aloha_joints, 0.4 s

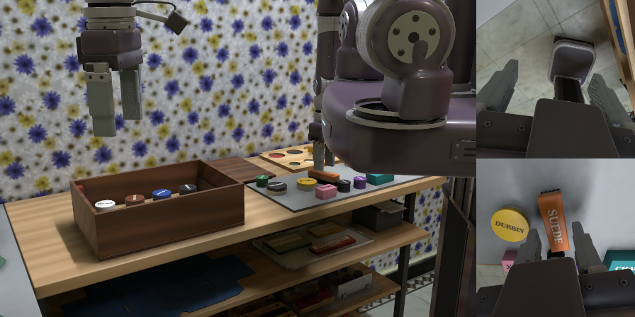R joints 77 34 53 92 -2 3 -38, 128 -473 66, 0 1 -100, -60 -80 -1, 43. L joints 4 18 12 103 0 47 -4, 441 215 339, 0 0 -100, 0 -100 0, 94. Torso joints 789. Camera 176 853 484, 14 -95 -29, -99 -14 -1
[0.071, 0.322, 0.205, 1.797, -0.001, 0.818, -0.070, 1.00, 1.335, 0.591, 0.917, 1.598, -0.032, 0.047, -0.666, 0.46, 0.789]

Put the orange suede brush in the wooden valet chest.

[0.071, 0.341, 0.163, 1.820, -0.001, 0.817, -0.070, 1.00, 1.333, 0.600, 1.073, 1.414, -0.023, 0.061, -0.671, 0.46, 0.787]
